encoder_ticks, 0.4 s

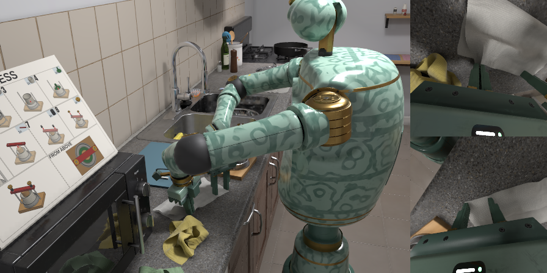R joints 76 22 -103 109 96 -91 -25, 346 -48 20, -2 3 -100, 61 79 1, 42. L joints 88 30 -114 98 108 -65 62, 419 102 25, -8 -20 -98, -35 -91 21, 2. Torso joints 429. Base. Camera 128 1126 726, 20 -90 -39, -98 -21 -4
2913,2301,882,3285,3140,1016,1762,42,3046,2394,755,3162,3277,1305,2759,2,429,0,0,2048

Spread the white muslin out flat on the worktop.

2909,2301,880,3283,3136,1018,1761,42,3041,2402,761,3161,3281,1313,2744,0,429,0,0,2048
